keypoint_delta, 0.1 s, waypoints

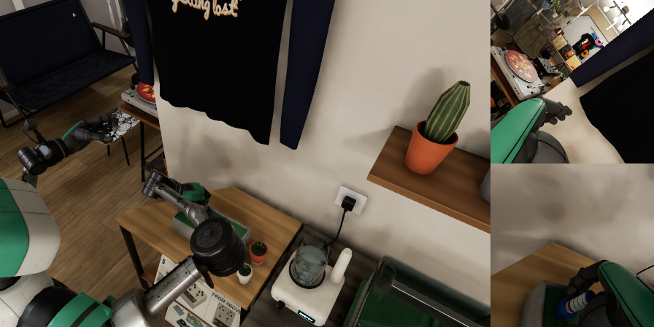R -132 897 706, 6 100 2, 82 -6 57, 36, tips 15 22 124, 23 73 126, 6 73 125, -10 41 61, -22 40 55. L -371 648 795, 98 -1 19, 19 -9 -98, 96, tips 15 12 123, 21 -106 124, 4 -106 125, -13 -107 122, -28 -104 102. Base. Camera 989, 3 70 71, 100 -4 0

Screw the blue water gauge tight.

R506500494521500483461499535t500500500i500500500m500500500r500498504l501499503 L500500500501499500500499500 B500500499
